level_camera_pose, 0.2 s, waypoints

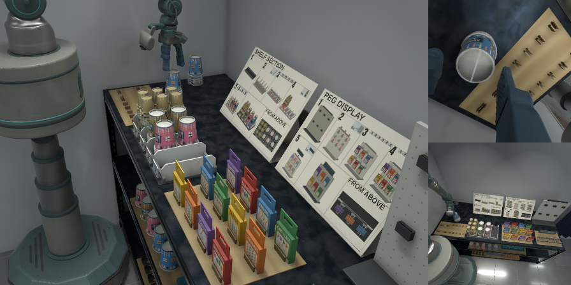R -184 593 1612, -8 99 -9, -66 -12 -74, 70. Base. Camera 746, 1 51 86, 100 -2 0
R454648653492599491434488426070 B500500500

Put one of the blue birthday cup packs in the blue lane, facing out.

R454654653493599491434488425070
